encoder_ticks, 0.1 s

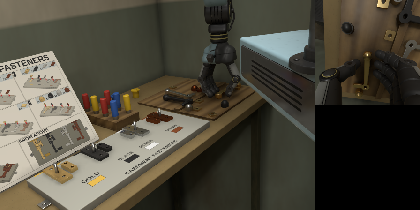R joints -36 53 -29 106 46 35 -77, 673 150 33, -3 2 -100, 60 80 0, 34, tips 0 -30 176, 30 28 178, 0 27 178, -30 27 178. Torso joints 620. Base. Camera -372 403 401, 94 -1 -35, -6 -99 -11
1642,2653,1713,3257,2574,2448,1167,34,0,-30,176,30,28,178,0,27,178,-30,27,178,620,0,0,2048

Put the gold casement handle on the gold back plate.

1642,2655,1715,3257,2577,2446,1165,34,0,-30,175,30,28,178,0,28,178,-30,28,178,620,0,0,2048
